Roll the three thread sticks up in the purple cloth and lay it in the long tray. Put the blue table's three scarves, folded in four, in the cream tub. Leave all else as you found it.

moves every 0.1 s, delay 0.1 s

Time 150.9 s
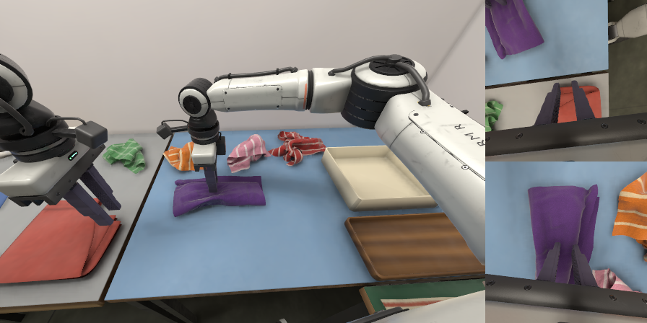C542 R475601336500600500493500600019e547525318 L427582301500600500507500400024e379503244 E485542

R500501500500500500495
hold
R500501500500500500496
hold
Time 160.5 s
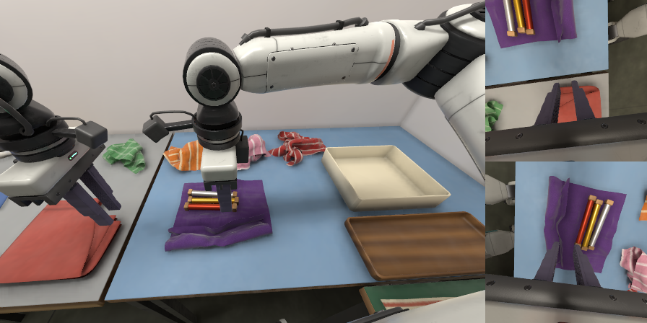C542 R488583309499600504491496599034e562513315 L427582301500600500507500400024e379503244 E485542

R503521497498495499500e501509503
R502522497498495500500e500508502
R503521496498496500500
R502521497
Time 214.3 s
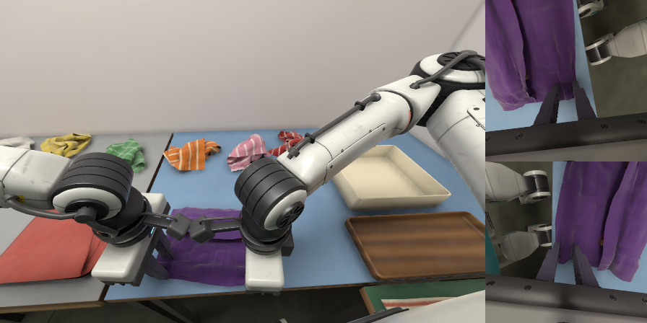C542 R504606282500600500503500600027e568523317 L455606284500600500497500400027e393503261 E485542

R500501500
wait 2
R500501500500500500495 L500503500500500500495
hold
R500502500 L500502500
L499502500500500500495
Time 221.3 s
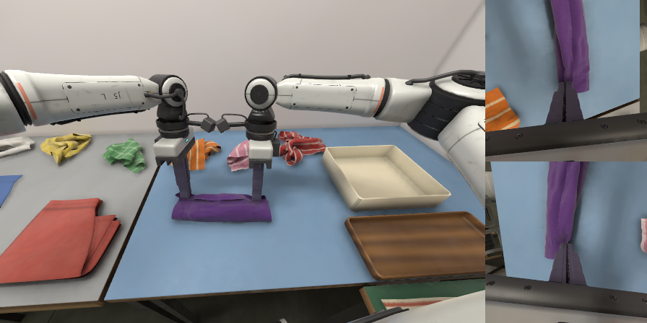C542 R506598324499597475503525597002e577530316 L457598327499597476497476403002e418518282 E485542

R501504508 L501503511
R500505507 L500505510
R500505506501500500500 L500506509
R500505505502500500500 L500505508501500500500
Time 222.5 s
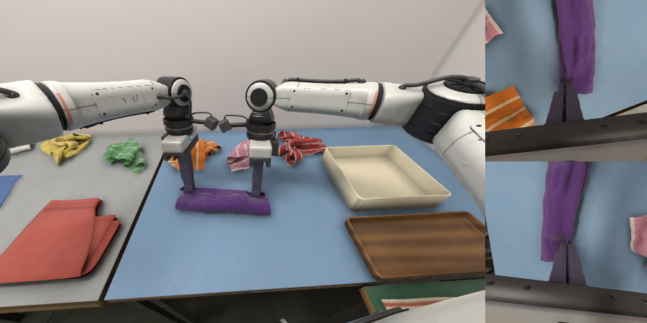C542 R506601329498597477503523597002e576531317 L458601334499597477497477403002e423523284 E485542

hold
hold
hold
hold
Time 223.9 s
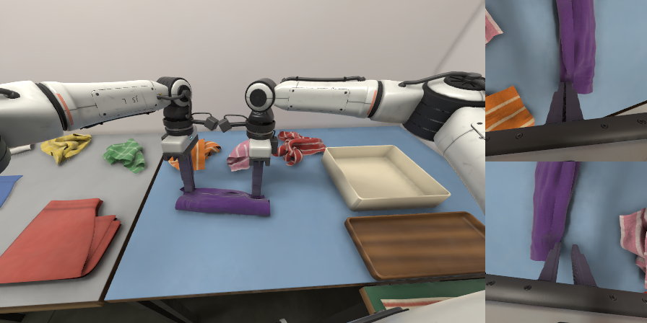C542 R506602334499599484503516599022e576530317 L457601334499597477497477403002e423523284 E485542

hold
R500500502
hold
hold
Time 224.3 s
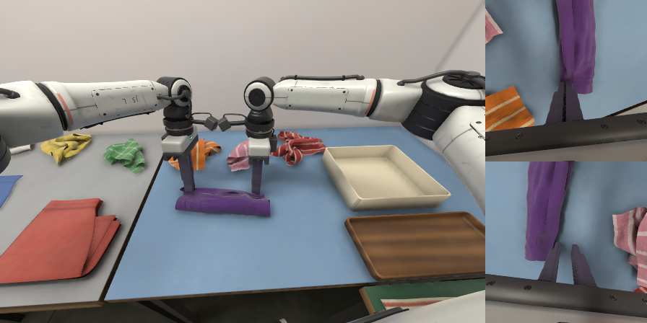C542 R506602336500599486504514599022e575530317 L457601334499597477497477403002e423523284 E485542

R499495499502500500540
R498489499505501500540
R496483499508502500540
R492479497509503501540
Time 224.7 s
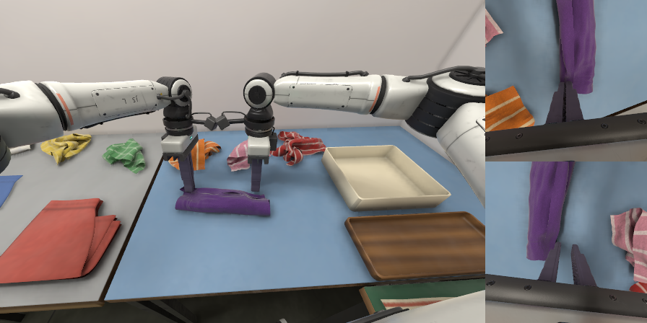C542 R505598336500600493505507600037e576527316 L457601334499597477497477403002e423523284 E485542

R485479492510503502540
R479482486510503502534
R473487482509502503500e486485500
R469492480508502503500
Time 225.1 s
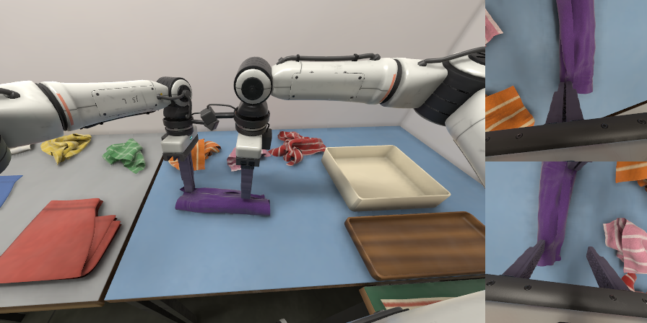C542 R496589330496600508509492599092e573520316 L457601334499597477497477403002e423523284 E485542

R470497483505501502500
R473501487502500501500
R480504492501500500500
R486504495
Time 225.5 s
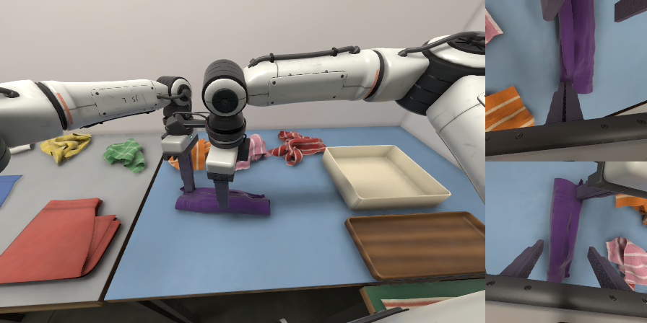C542 R485589324495599514511486599092e563518317 L458601334499597477497477403002e423523284 E485542

R493502497
R498500499500500500500
hold
R500500500
L500500500500500500520
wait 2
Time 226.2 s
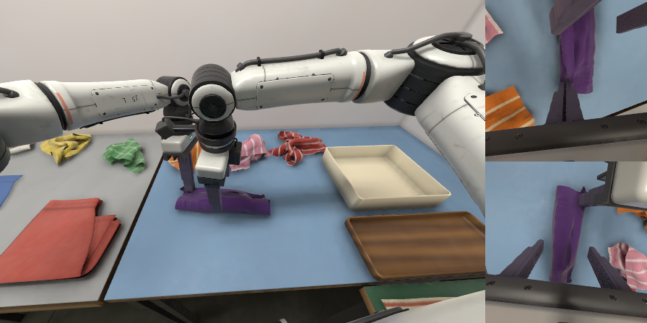C542 R483590323495599514511486598092e561519317 L457601334499597477497477403002e423523284 E485542

hold
hold
hold
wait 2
L500501505502500500500
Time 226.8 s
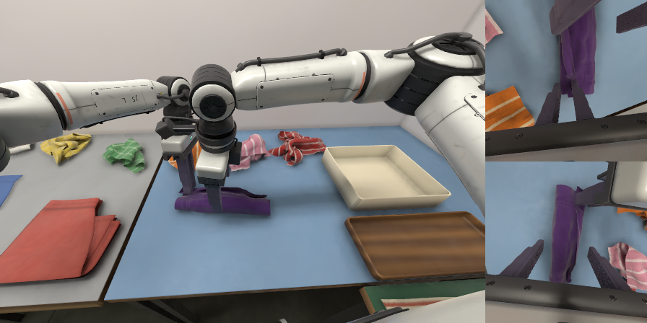C542 R483590323495599514511486598092e561519317 L457601334499597477497477403022e423523284 E485542

L501502510504500500500
L501502511504500500500
L501501511504500500500
L501501511505500500500
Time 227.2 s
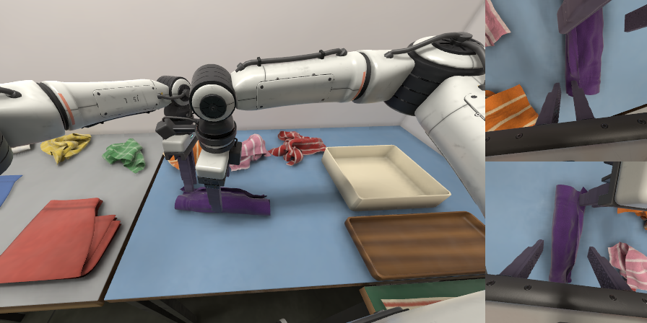C542 R483590323495599514511486598092e561519317 L458602337499598482497482402022e424523284 E485542

L501501511505500500500
hold
L500500502
hold
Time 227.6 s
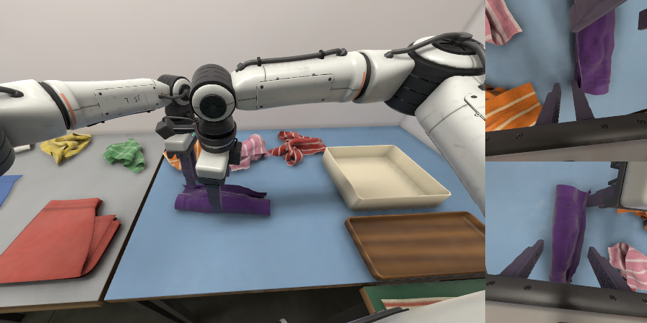C542 R483590323495599514511486598092e561519317 L458602342499599487497487401022e424523284 E485542

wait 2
L500499500
L497495500502500499500
L493490499504500499500
L487485497505499500500e480481490
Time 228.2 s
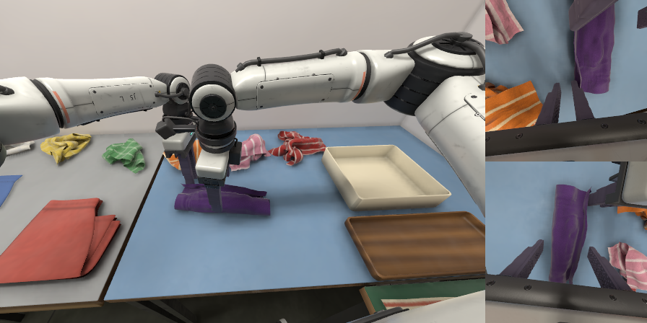C542 R483590323495599514511486598092e561519317 L457600341500599489497489401022e423522284 E485542

L482481496506499500500e475478486
L477480490505499499500e470479483
L472480485503498499500
L470482482502498500500
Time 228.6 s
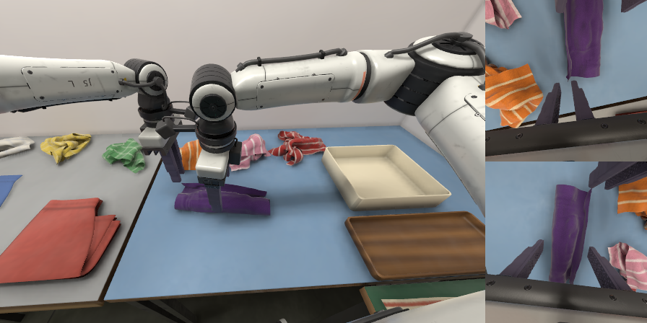C542 R483590323495599514511486599092e561519317 L448592338500600498498498400022e411513278 E485542

L470484481501498500500
L472486483500498500500
L476488485500498500500
L482491488500498500500
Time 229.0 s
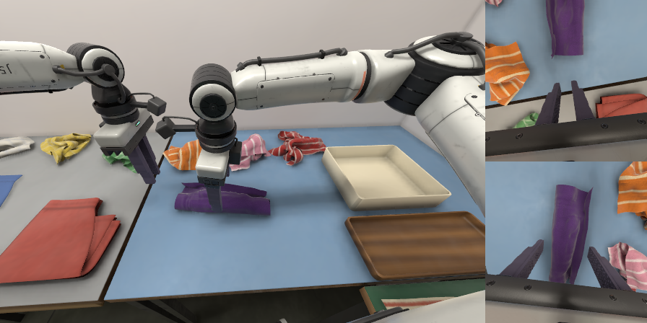C542 R483590323495599514511486598092e561519317 L434585329501600500502500400022e396506265 E485542

L488494492
L494497496
hold
hold
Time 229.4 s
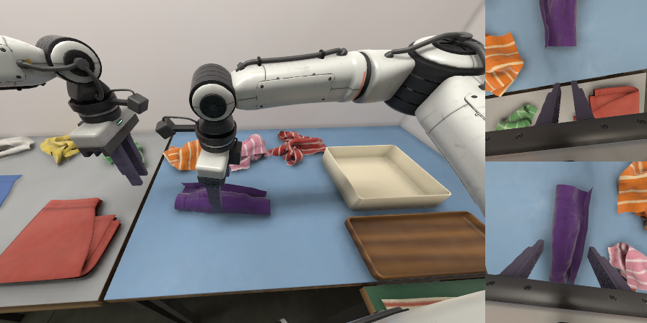C542 R483590323495599514511486598092e561519317 L431583327501600500503500400022e393506263 E485542

hold
R500501500499500500486
R499502501498500499500
R499503501497500499500
R499503501497500499500
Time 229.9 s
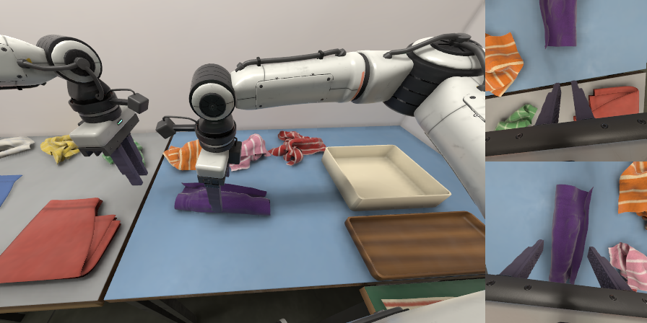C542 R482590324496599512511488599092e560519317 L431583327501600500503500400022e393506263 E485542

R499504502496500499500
R499504501495499498500
R499504502495499498500
R499505502496500499500
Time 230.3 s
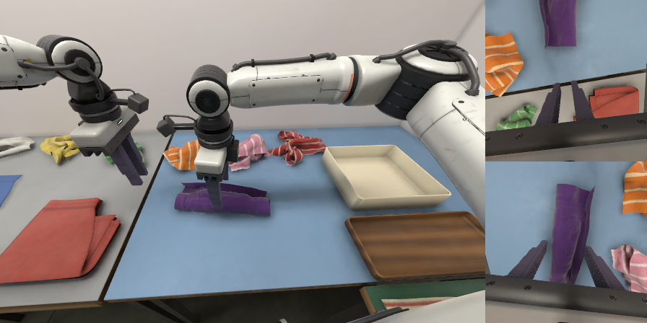C542 R482592324498600505510495599078e558521318 L431583327501600500503500400022e393506263 E485542

R499507501496500499500
R499508501497500499500
R500511500499500499500e496503501
R500513499e497504501
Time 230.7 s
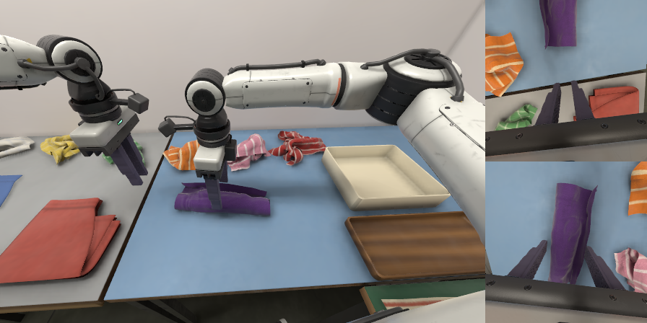C542 R482595325500600500510500600078e556524318 L431583327501600500503500400022e393505263 E485542

R500514499500500500500e499506501
R500515499e499507501
R500513499e499506501
R500511499e498505501
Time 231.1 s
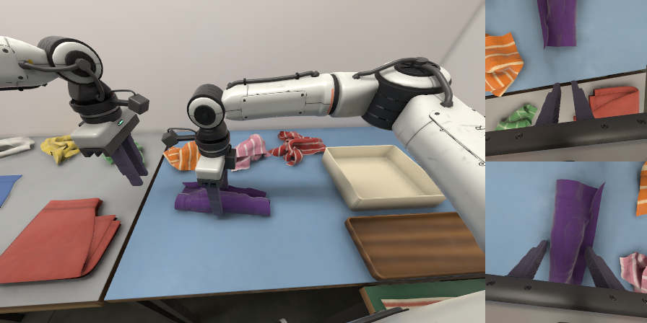C542 R482601324500600500509500600078e556526319 L431583327501600500503500400022e393506263 E485542

R500508499e500502500
R500506499
hold
hold
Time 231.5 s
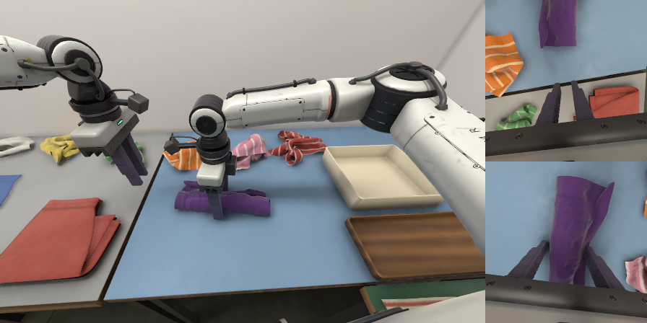C542 R482604324500600500509500600078e556527319 L431583327501600500503500400022e393506263 E485542

hold
hold
R500500500500500500497
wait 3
R500500500500500500497
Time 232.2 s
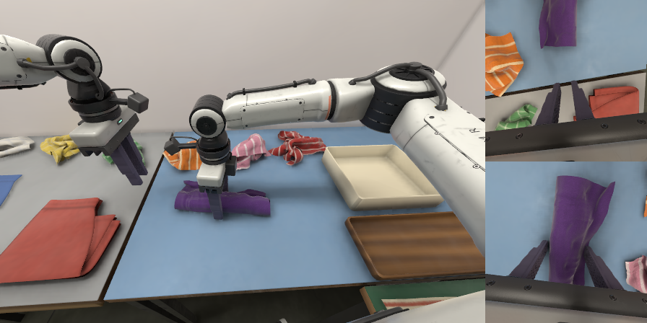C542 R482605324500600500509500600075e556527319 L431583327501600500503500400022e393505263 E485542

hold
R500500500500500500497
hold
R500500500500500500497
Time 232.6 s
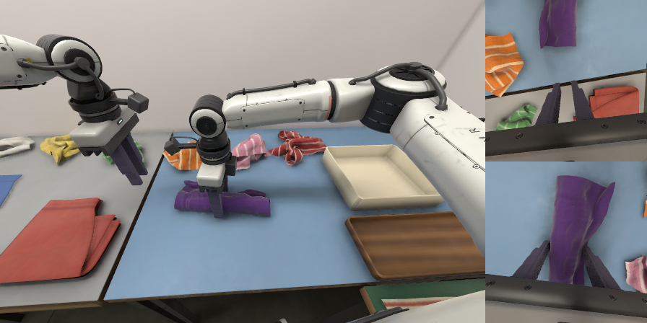C542 R482605324500600500509500600069e556527319 L431583327501600500503500400022e393505263 E485542

hold
R500500500500500500497
hold
R500500500500500500497
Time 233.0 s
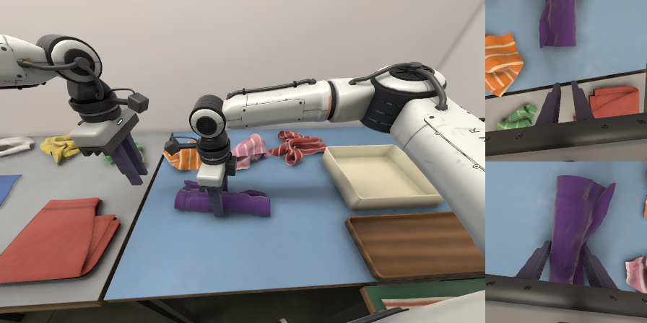C542 R482605324500600500509500600063e556527319 L431583327501600500503500400022e393505263 E485542

hold
R500500500500500500497
hold
R500500500500500500497
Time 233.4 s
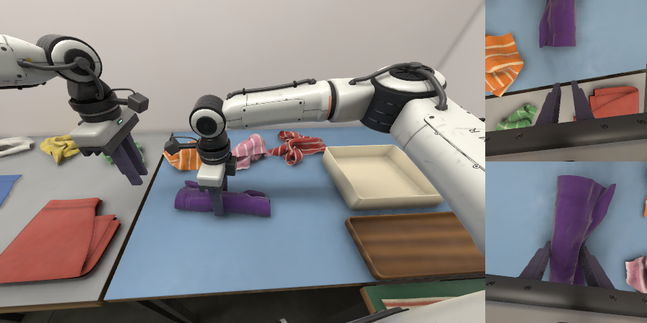C542 R482605324500600500509500600057e556527319 L431583327501600500503500400022e393505263 E485542

hold
R500500500500500500497
hold
R500500500500500500497
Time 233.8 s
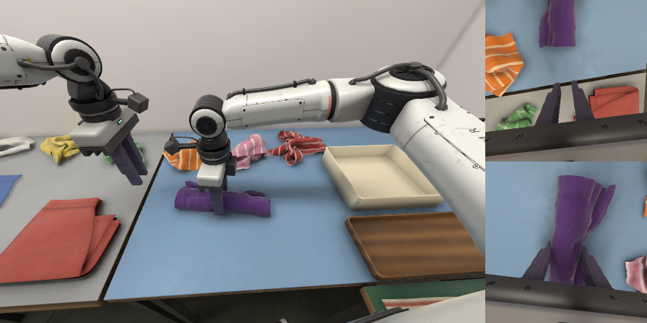C542 R482605324500600500509500600052e556527319 L431583327501600500503500400022e393505263 E485542

hold
hold
hold
hold
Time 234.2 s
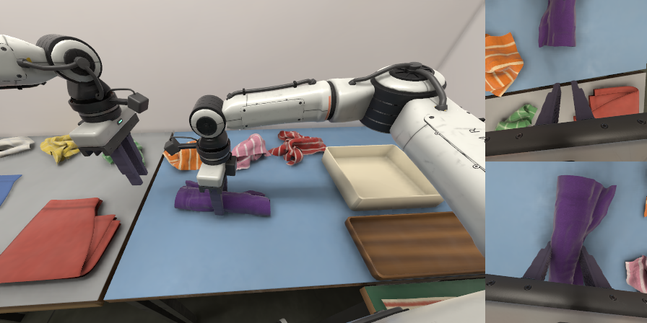C542 R482605324500600500509500600051e556527319 L431583327501600500503500400022e393505263 E485542

hold
hold
hold
hold
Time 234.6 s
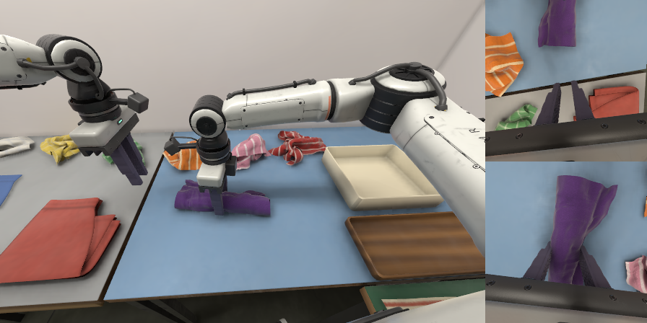C542 R482605324500600500509500600050e556527319 L431583327501600500503500400022e393505263 E485542

R500500500500500500497
hold
hold
hold
hold
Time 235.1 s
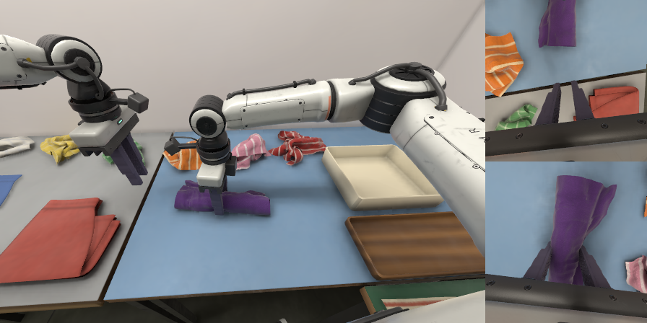C542 R482605324500600500510500600049e556527319 L431583327501600500503500400022e393505263 E485542

hold
hold
R500500500500500500496
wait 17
R500500500500500500506
hold
hold
hold
hold
hold
R501496499
R503492498
R506490497500499500506
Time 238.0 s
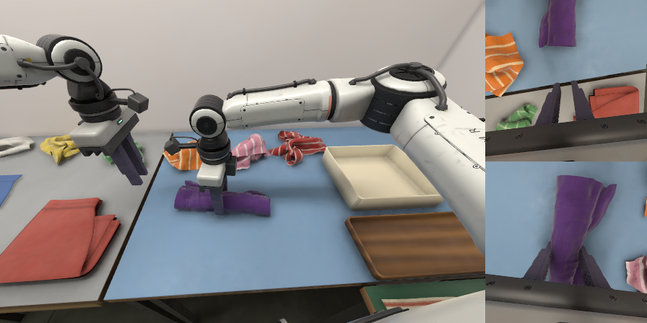C542 R482604323500600500510500600048e556526319 L431583327501600500503500400022e393505263 E485542

R510491494500499500506
R515493491500498500500
R519495489
R521496487500498500506
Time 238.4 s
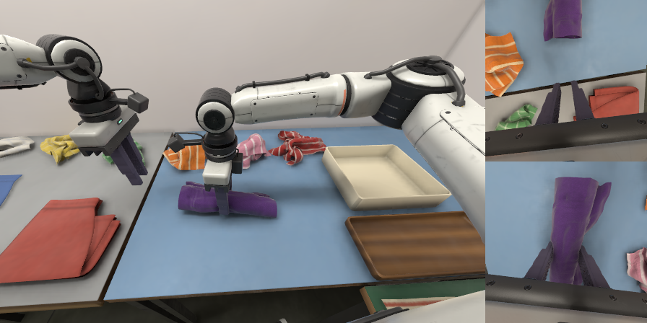C542 R487600320500600500507500600044e563525318 L431583327501600500503500400022e393505263 E485542

R522498487500498500506
R522499487500498500506
R522499487499498499506
R522499487499498499506
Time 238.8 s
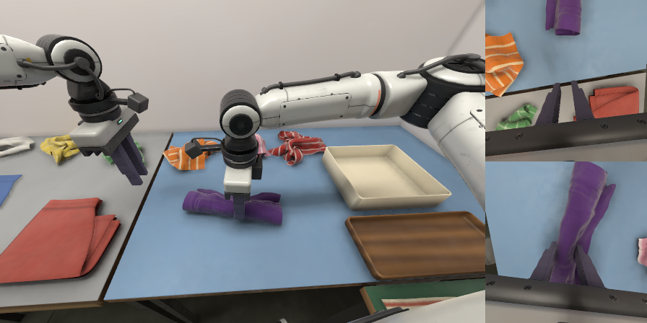C542 R497599315499600501504499600036e573524316 L431583327501600500503500400022e393505263 E485542

R522499487500498500506
R520498489500498500506e518497494
R517498490499498499506e514497495
R513499492499499499506e510499496
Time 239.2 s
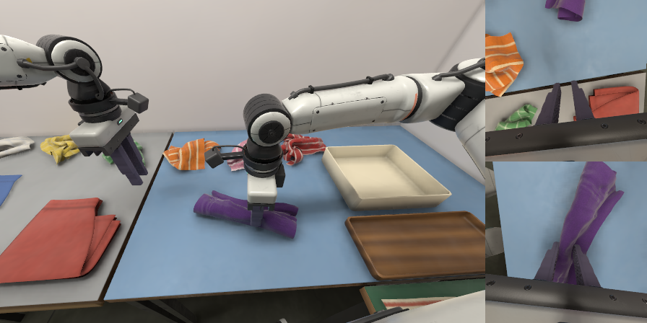C542 R505599310499600501502499600030e580524314 L431583327501600500503500400022e393506263 E485542

R509500495500499500506e508498496
R505500498500500500506e504499498
R501500499500500500506
R500501500500500500506
